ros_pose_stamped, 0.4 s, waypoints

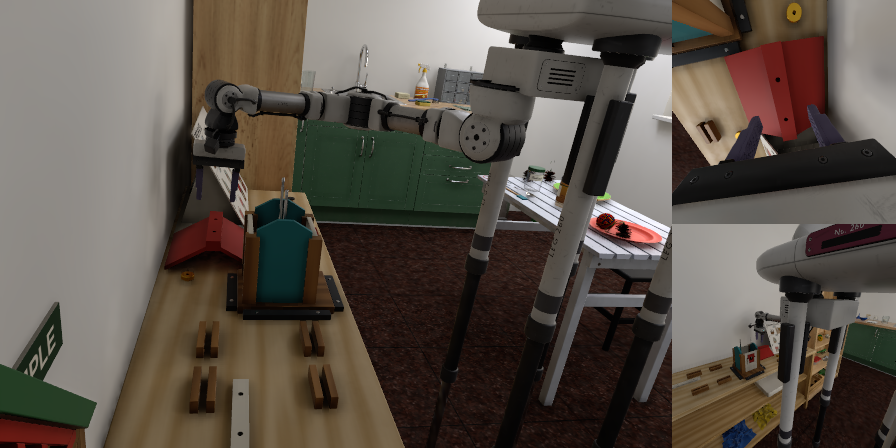R 799 -170 148, 4 0 -100, 100 4 4, 64. Base. Camera 772 977 528, -21 -91 -35, -98 18 11
pose: {position: {x: 0.7990, y: -0.1696, z: 0.1478}, orientation: {x: 0.692, y: 0.722, z: 0.016, w: 0.014}}
gripper: {position: 0.0638}
base: {forward: 0.0000, left: 0.0000, turn_left: 0.000}

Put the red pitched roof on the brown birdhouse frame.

pose: {position: {x: 0.8011, y: -0.1719, z: 0.1095}, orientation: {x: 0.706, y: 0.708, z: 0.006, w: 0.002}}
base: {forward: 0.0000, left: -0.0001, turn_left: 0.000}
